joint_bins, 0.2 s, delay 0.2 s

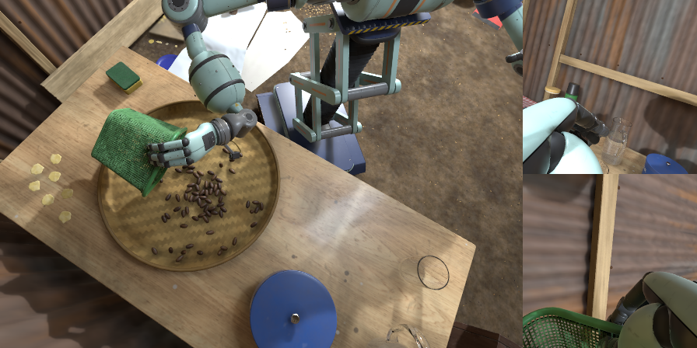R joints -44 76 25 117 -37 -94 54, 380 -695 201, -11 -99 -11, 69 -16 71, 0, tips 18 48 122, 20 60 125, 5 58 123, -12 54 120. L joints 53 38 -15 140 64 -79 82, 437 78 353, 13 -83 -54, -96 3 -28, 96, tips 15 12 123, 21 -106 124, 4 -106 125, -13 -107 122. Torso joints 290. Camera 635 -557 737, -29 14 -95, 24 97 7

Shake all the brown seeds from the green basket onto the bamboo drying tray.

135 121 138 131 139 134 129 0 128 128 128 128 128 128 128 128 128 128 128 128 127 128 128 126 128 129 127 255 128 128 128 128 128 128 128 128 128 128 128 128 128
